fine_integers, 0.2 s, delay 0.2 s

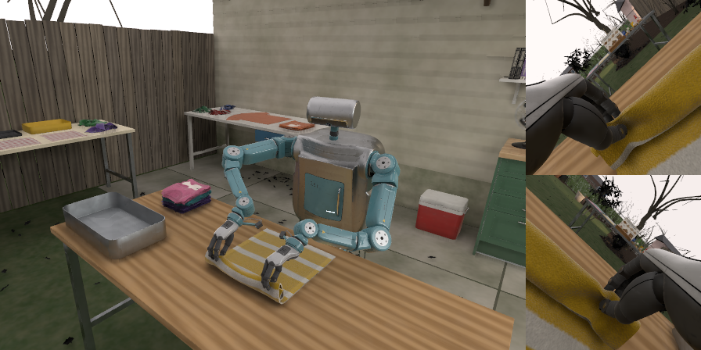R 678 -117 859, 39 2 -92, 92 4 39, 8, tips 17 38 123, 22 61 125, 4 61 125. L 676 124 859, 39 -1 -92, -92 2 -39, 8, tips 16 -38 123, 21 -60 125, 4 -61 125. Base. Camera 1403 690 1576, -72 -60 -34, -64 76 2
67759,-11695,85878,19624,20495,4102,806,1659,3784,12301,2165,6051,12498,439,6129,12511,67589,12363,85920,-19795,20294,-4062,777,1635,-3768,12258,2053,-5999,12510,430,-6092,12508,0,0,0

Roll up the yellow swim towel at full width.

65690,-11623,86072,19088,19941,4990,0,1652,4680,11974,2102,5222,12217,459,5654,12310,65474,12319,86100,-19271,19760,-4849,0,1620,-4613,11969,2079,-5230,12269,458,-5639,12311,-6,0,0
